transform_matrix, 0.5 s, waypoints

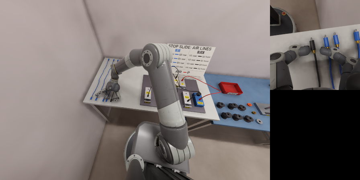R 317 461 828, -56 15 -82, 14 99 8, 23, tips 0 -24 158, 30 124 157, 0 22 160, -30 126 156. Base. Head 13 57. Camera 8 172 1547, 53 12 -84, 22 -98 0
matrix: -0.818 0.139 -0.558 0.317 0.068 0.987 0.146 0.461 0.571 0.082 -0.817 0.828; gripper: 0.023; thumb: 0.000 -0.024 0.158; index: 0.030 0.124 0.157; middle: 0.000 0.022 0.160; ring: -0.030 0.126 0.156
base: 0.000 0.000 0.000
head: 0.220 0.997

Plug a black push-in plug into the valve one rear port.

matrix: -0.819 0.140 -0.556 0.317 0.073 0.987 0.140 0.461 0.569 0.074 -0.819 0.826; gripper: 0.013; thumb: 0.000 -0.019 0.158; middle: 0.000 0.017 0.160; ring: -0.030 0.125 0.157
